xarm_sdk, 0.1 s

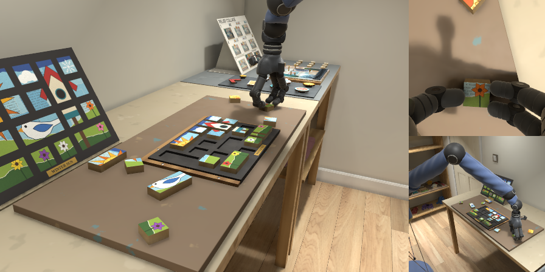R 279 -1047 833, 0 1 -100, -78 -62 0, 31, tips 0 -28 158, 15 26 160, -15 26 160. Base. Camera 594 104 1190, -8 -92 -38, -100 8 3
arm.set_servo_cartesian([278.6, -1046.9, 833.0, -179.7, 0.1, -51.4])
arm.set_gripper_position(173)
arm.move_thumb(0.0, -27.5, 158.2)
arm.move_index(15.2, 26.2, 160.0)
arm.move_middle(-15.2, 25.9, 159.9)
base.move(0.0, 0.0, 0.0)

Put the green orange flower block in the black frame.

arm.set_servo_cartesian([278.7, -1047.0, 841.9, -179.7, 0.2, -51.4])
arm.set_gripper_position(151)
arm.move_thumb(0.0, -26.1, 157.6)
arm.move_index(15.2, 24.3, 159.1)
arm.move_middle(-15.2, 23.6, 159.1)
base.move(0.0, -0.1, 0.0)
